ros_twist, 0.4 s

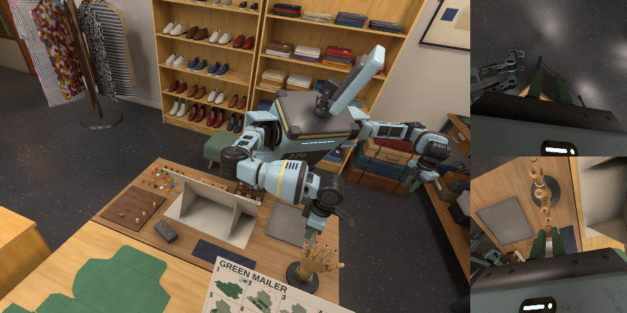R 527 -227 1056, -1 0 -100, 76 -65 0, 13. L 386 392 1030, 1 -1 -100, 100 -3 1, 23. Base. Camera 890 -649 1703, -75 26 -60, 26 96 10

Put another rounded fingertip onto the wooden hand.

right_twist: {linear: {x: 0.000, y: 0.001, z: -0.040}, angular: {x: 0.00, y: 0.00, z: 0.00}}
right_gripper: {position: 0.000}
left_twist: {linear: {x: 0.000, y: 0.000, z: 0.000}, angular: {x: 0.00, y: 0.00, z: 0.00}}
left_gripper: {position: 0.023}
cmd_vel: {linear: {x: 0.000, y: 0.000}, angular: {z: 0.000}}
